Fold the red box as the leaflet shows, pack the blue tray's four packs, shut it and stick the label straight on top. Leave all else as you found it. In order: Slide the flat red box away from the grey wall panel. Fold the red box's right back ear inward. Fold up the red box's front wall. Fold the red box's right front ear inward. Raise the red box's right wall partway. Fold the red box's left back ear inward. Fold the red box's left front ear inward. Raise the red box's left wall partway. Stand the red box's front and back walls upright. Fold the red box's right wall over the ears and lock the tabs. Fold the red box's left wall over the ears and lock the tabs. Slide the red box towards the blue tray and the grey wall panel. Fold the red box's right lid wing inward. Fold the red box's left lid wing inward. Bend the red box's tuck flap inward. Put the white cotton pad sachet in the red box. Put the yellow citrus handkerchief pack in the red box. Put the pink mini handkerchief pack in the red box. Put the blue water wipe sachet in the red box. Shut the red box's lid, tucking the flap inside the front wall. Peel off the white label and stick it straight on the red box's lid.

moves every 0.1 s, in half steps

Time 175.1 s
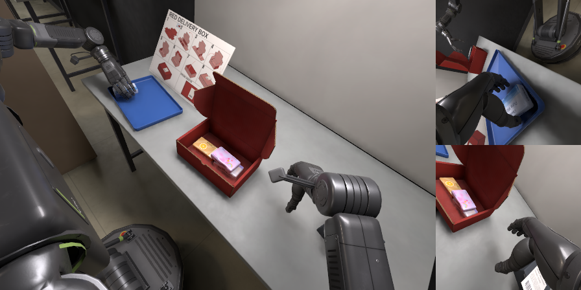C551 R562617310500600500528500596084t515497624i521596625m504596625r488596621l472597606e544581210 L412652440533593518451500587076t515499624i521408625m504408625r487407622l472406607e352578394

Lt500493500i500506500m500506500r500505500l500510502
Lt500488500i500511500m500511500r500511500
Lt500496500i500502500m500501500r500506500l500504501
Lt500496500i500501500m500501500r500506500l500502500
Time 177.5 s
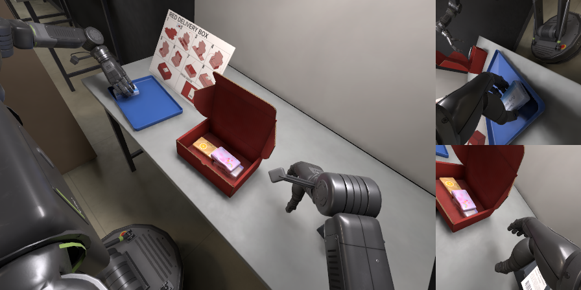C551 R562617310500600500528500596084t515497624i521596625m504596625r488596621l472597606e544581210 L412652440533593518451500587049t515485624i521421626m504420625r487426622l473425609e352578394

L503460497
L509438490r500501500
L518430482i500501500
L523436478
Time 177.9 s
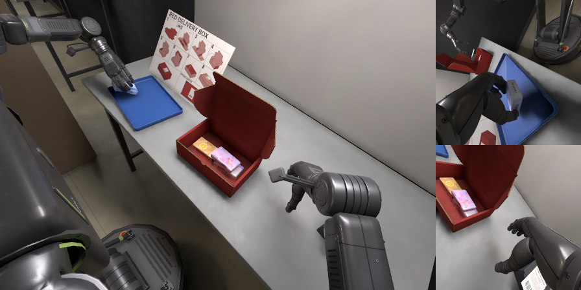C551 R562617310500600500528500596084t515497624i521596625m504596625r488596621l472597606e544581210 L414641438533593518451500587048t515485624i521421626m504421625r488427622l473425609e349576392

L525452478
L517474486
hold
hold
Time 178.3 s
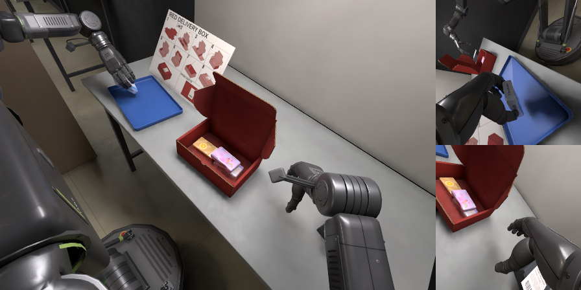C551 R562617310500600500528500596084t515497624i521596625m504596625r488596621l472597606e544581210 L417637436532593518451500587048t515485624i521421626m504421625r488427622l473425609e347575392

hold
hold
hold
hold
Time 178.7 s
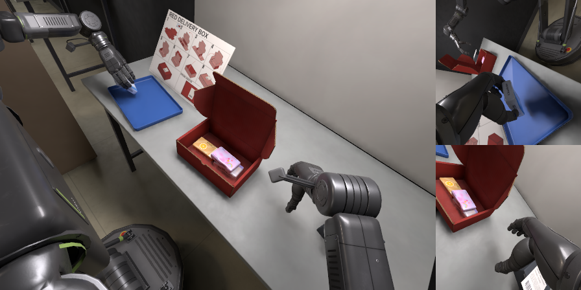C551 R562617310500600500528500596084t515497624i521596625m504596625r488596621l472597606e544581210 L417637436533593518451500587048t515485624i521421626m504421625r488427622l473425609e347575392

hold
hold
L503498497500494500500
L506498495500484500500
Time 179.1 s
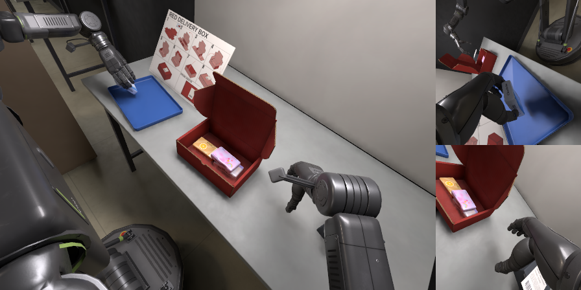C551 R562617310500600500528500596084t515497624i521596625m504596625r488596621l472597606e544581210 L417637436532593519449500586048t515485624i521421626m504421625r488427622l473425609e347575391

L510498495500472500500
L512498493501464498500
L515496492501460498500
L515496492500458500500
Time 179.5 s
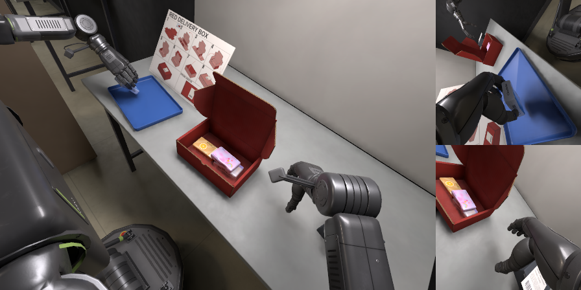C551 R562617310500600500528500596084t515497624i521596625m504596625r488596621l472597606e544581210 L419637435527593526430500572048t515485624i521421626m504421625r488427622l473425609e342575388

L517498493500458500500
L517498493500458500500
L517498493500458500500
L517498493500456500500
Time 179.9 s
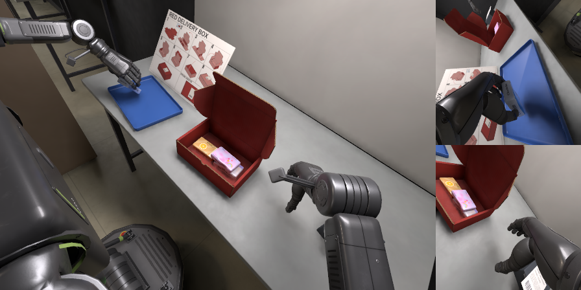C551 R562617310500600500528500596084t515497624i521596625m504596625r488596621l472597606e544581210 L422637434518593532413500549048t515485624i521421626m504421625r488427622l473425609e338575385

L517498493500458500500
L516498495500458500500
L518498495500458500500
L518498495500456500500
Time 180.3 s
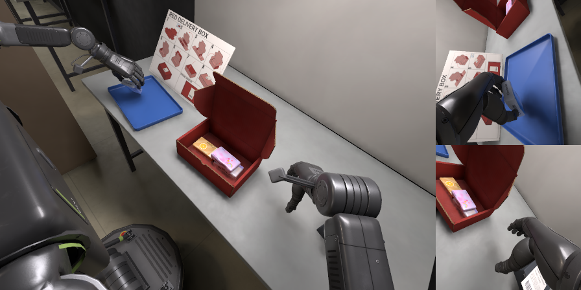C551 R562617310500600500528500596084t515497624i521596625m504596625r488596621l472597606e544581210 L425637433508593536403500522048t515485624i521421626m504421625r488427622l473425609e336575383

L518498495500458500500
L516498495500458500500
L518498495500458500500
L518498495500456500500
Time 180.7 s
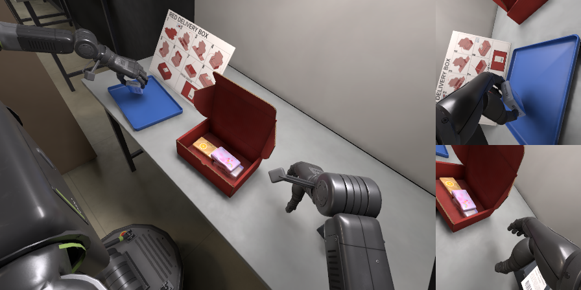C551 R562617310500600500528500596084t515497624i521596625m504596625r488596621l472597606e544581210 L428637433497593537400500494048t515485624i521421626m504421625r488427622l473425609e336575383

L518498497500456500500
L518498497502456499500
L517496499502456499500
L517498499501458498500e528496525
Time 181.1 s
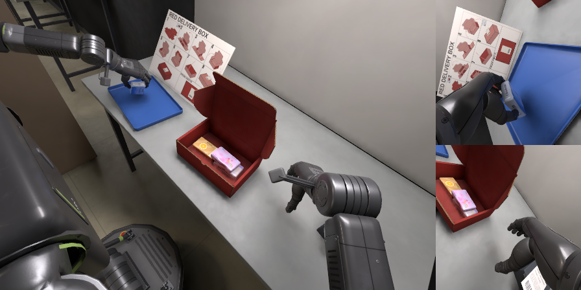C551 R562617310500600500528500596084t515497624i521596625m504596625r488596621l472597606e544581210 L431637432487593535406500466048t515485624i521421626m504421625r488427622l473425609e340575386

L515498498500462500500e528494525
L513500500500470500500
L509514499500480500500
L505526497500490500500
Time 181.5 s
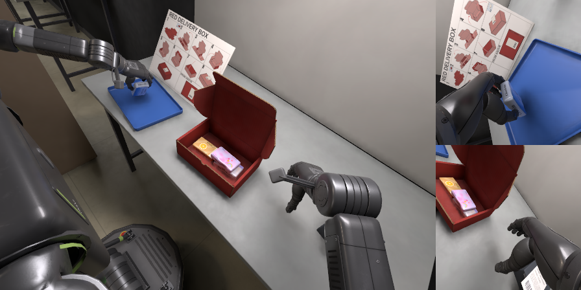C551 R562617310500600500528500596084t515497624i521596625m504596625r488596621l472597606e544581210 L433639432481593532414500449048t515485624i521421626m504421625r488427622l473425609e345575390

L505530491
L509526484
L513524477500500500500
L516528474
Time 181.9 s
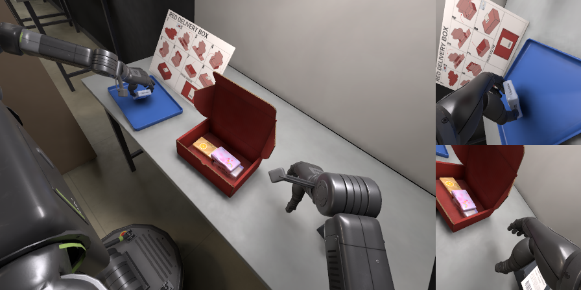C551 R562617310500600500528500596084t515497624i521596625m504596625r488596621l472597606e544581210 L435644429481593532414500449048t515485624i521421626m504421625r488427622l473425609e348576392

L514530475
L513532479
L509528484
L506524487
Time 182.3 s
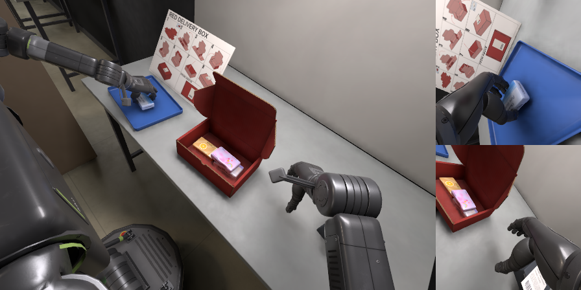C551 R562617310500600500528500596084t515497624i521596625m504596625r488596621l472597606e544581210 L437650425481593532414500449048t515485624i521421626m504421625r488427622l473425609e351577393

L504514493
hold
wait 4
L498498499
hold
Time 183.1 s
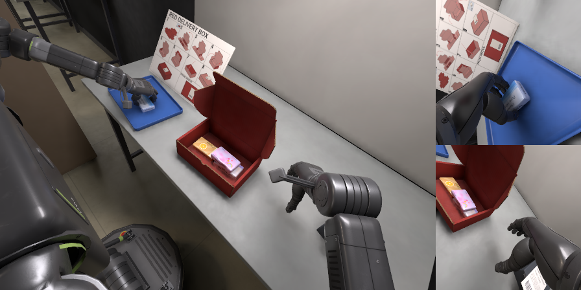C551 R562617310500600500528500596084t515497624i521596625m504596625r488596621l472597606e544581210 L437652425481593532414500449048t515485624i521421626m504421625r488427622l473425609e352578394

hold
L500500500
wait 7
Lt500501500i500499500m500498500r500497500l500497501
Lt500507500i500494500m500493500r500490500l500490501
Lt500511500i500489500m500490500r500486500l500487500
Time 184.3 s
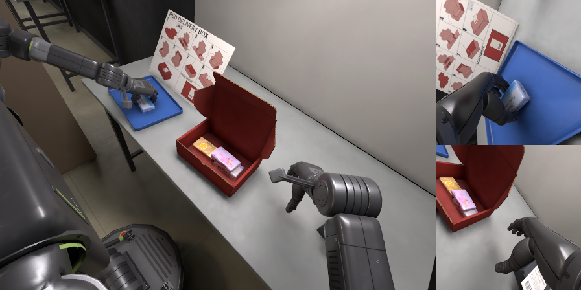C551 R562617310500600500528500596084t515497624i521596625m504596625r488596621l472597606e544581210 L437652425481593532414500449056t515488624i521418626m504417625r487421622l473417610e352578394

Lt500510500m500491500r500486500l500488498
Ll500493498
Li500498500
hold
hold
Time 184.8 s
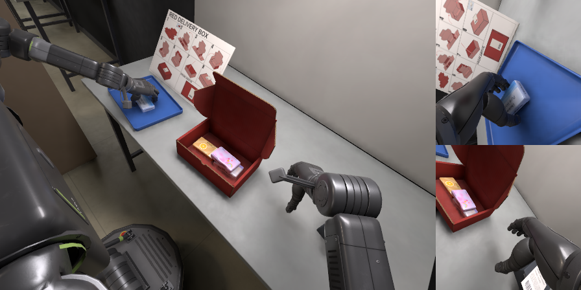C551 R562617310500600500528500596084t515497624i521596625m504596625r488596621l472597606e544581210 L437652425481593532414500449072t515497624i521410626m504410625r487410622l473408608e352578394

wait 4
L500498500496500499500
L500498500491500495500
L498498501484500491500
L498498501477500485500
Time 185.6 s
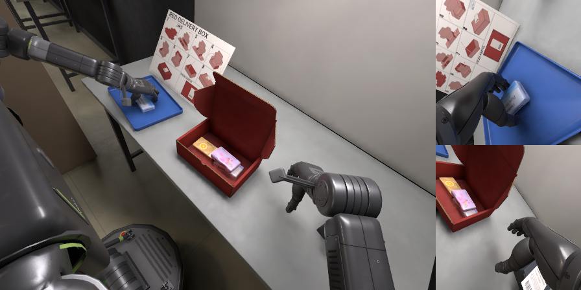C551 R562617310500600500528500596084t515497624i521596625m504596625r488596621l472597606e544581210 L437652424483595527414500449072t515497624i521410626m504410625r487410622l473408608e351578393

L498498501474500484500
L498498501474500484500
L500498500477500485500
L500498500483500488500
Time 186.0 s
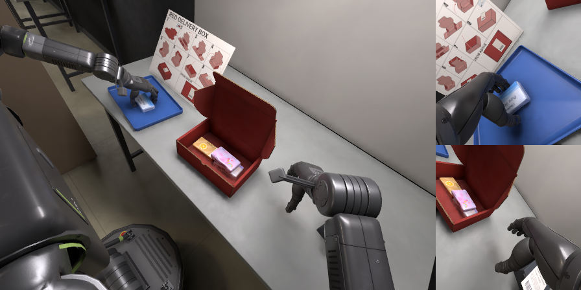C551 R562617310500600500528500596084t515497624i521596625m504596625r488596621l472597606e544581210 L437652424494599510414500449072t515497624i521410626m504410625r487410622l473408608e347577391

hold
L500498500497500497500
hold
hold
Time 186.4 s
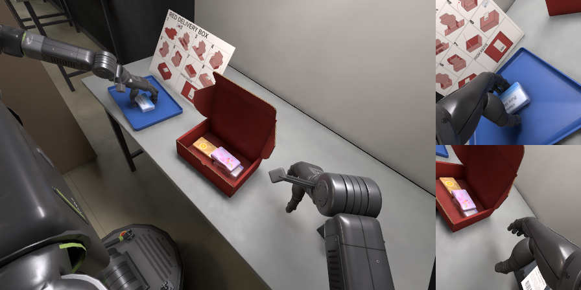C551 R562617310500600500528500596084t515497624i521596625m504596625r488596621l472597606e544581210 L437652424497600506414500449072t515497624i521410626m504410625r487410622l473408608e347577391

Lt500498500m500502500r500501500l500502501
Lt500495500i500506500m500505500r500506500l500505501
L500500500500498500500t500495500i500510500r500509500
Lt500495500m500505500r500504500l500505500
Lt500495500i500504500m500505500r500504500l500505500
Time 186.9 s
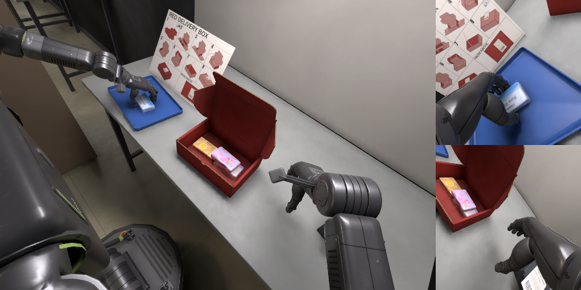C551 R562617310500600500528500596084t515497624i521596625m504596625r488596621l472597606e544581210 L437652424497600506415500448060t515492624i521418626m504415625r487417622l473413609e347577391

L499498502i500501500m500505500
L499498502500498500500t500499500i500501500m500501500r500505500l500504500
L499494502t500497500i500504500m500501500r500507500l500506500
L500476500t500499500i500501500r500502500l500501500
